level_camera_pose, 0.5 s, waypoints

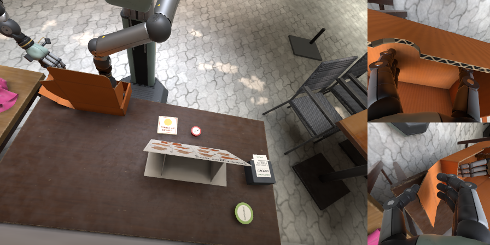R -554 779 674, 48 87 -13, 84 -49 -22, 35, tips 0 -28 145, 23 25 146, 0 25 146, -23 25 146. L -287 863 597, -1 99 -17, 100 3 9, 126, tips 0 76 145, 23 -74 147, 0 -74 147, -23 -74 147. Base. Camera 883, 14 87 47, 99 -16 0
R361695419548587487584451478035t500500500i500500500m500500500r500500500 L428716399499599483600503509126t500500500i500500500m500500500r500500500 B500500500

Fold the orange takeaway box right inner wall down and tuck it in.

R388678416531595492592468476034t500502500i500499500r500501500 L428718399497598483600504508118t500484505i500515504m500501500r500501500
